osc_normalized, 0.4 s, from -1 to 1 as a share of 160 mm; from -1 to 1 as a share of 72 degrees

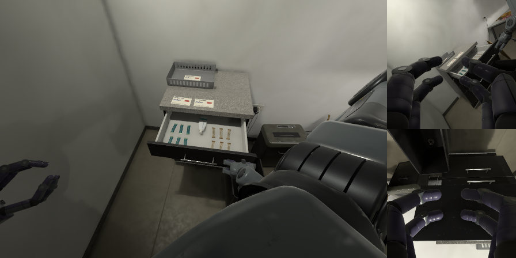R 308 -487 29, 44 -45 -78, 71 70 0, 34, tips 23 -26 156, 22 26 156, -22 26 156, -22 -26 156. L 561 189 360, 19 -98 -1, -81 -15 -57, 36, tips 22 27 176, 22 -28 176, -22 -27 176, -22 27 176. Camera 113 -46 813, 53 -39 -75, -59 -80 0

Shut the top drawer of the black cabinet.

[0.278, -0.283, -0.003, -0.025, -0.024, 0.000, 0.55, 0.000, 0.000, 0.000, 0.000, 0.000, 0.000, 0.000, 0.000, 0.000, 0.000, 0.000, 0.000, 0.000, 0.000, 0.000, 0.000, 0.000, 0.000, 0.52, 0.000, 0.000, 0.000, 0.000, 0.000, 0.000, 0.000, 0.000, 0.000, 0.000, 0.000, 0.000]
